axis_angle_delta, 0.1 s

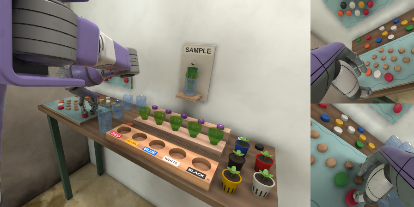R 453 92 843, 0 1 -100, 97 -26 0, 33, tips 14 22 124, 24 71 125, 6 71 125, -10 40 65. L 413 331 967, 0 0 -100, -100 1 0, 33, tips 15 -23 124, 24 -70 125, 6 -71 126, -10 -41 65. Base. Camera -156 -465 1189, 89 29 -36, 32 -95 4

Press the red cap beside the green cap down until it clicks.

right position: 0.0 -0.1 -1.5; rotation: -0.90 0.43 -0.05 0.3; gripper: 3.2; thumb: 0.1 0.0 0.0; index: 0.0 0.0 0.0; middle: 0.0 -0.1 0.0; ring: 0.0 0.0 0.0
left position: 0.0 0.0 -0.1; rotation: -0.22 0.98 -0.04 0.1; gripper: 3.3; thumb: 0.0 0.0 0.0; index: 0.0 0.0 0.0; ring: 0.0 0.0 0.0
base: 0.0 0.0 0.0
